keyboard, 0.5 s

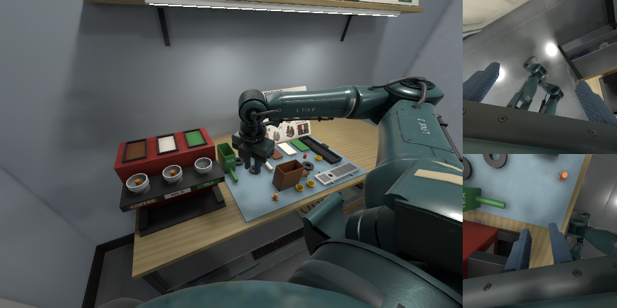R 66 340 366, 9 99 11, 76 0 -65, 26. L -505 179 -52, 1 100 1, 27 -1 96, 110. Base. Head -34 38. Camera 529, 0 62 79, 100 0 0

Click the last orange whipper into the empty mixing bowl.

R> d77 f54 w7 e20
